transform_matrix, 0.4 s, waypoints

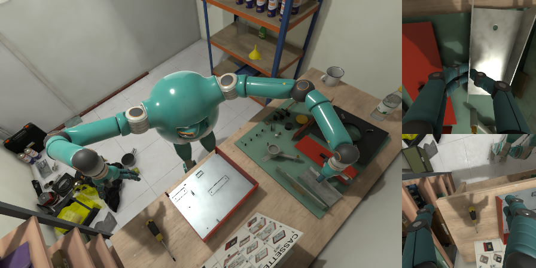R 356 -368 217, 0 -1 -100, -18 98 -1, 126, tips 0 -75 146, 12 74 147, -12 74 147. L 592 445 30, -1 1 -100, 21 -98 -1, 0, tips 0 6 144, 12 -6 146, -12 -6 146. Base. Camera 762 -66 972, -55 9 -83, 35 93 -13
right matrix: -0.983 -0.183 -0.001 0.356 -0.183 0.983 -0.012 -0.368 0.003 -0.012 -1.000 0.217; gripper: 0.126; thumb: 0.000 -0.075 0.146; index: 0.012 0.074 0.147; middle: -0.012 0.074 0.147
left matrix: 0.977 0.211 -0.007 0.592 0.212 -0.977 0.005 0.445 -0.006 -0.006 -1.000 0.030; gripper: 0.000; thumb: 0.000 0.006 0.144; index: 0.012 -0.006 0.146; middle: -0.012 -0.006 0.146
base: 0.000 0.000 0.000

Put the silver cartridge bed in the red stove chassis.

right matrix: -0.985 -0.171 0.000 0.356 -0.171 0.985 -0.003 -0.368 0.001 -0.003 -1.000 0.217
left matrix: 0.980 0.197 -0.005 0.592 0.197 -0.980 0.004 0.445 -0.004 -0.005 -1.000 0.058; thumb: 0.000 -0.028 0.118; index: 0.012 0.023 0.128; middle: -0.012 0.023 0.128
base: 0.000 0.001 0.001
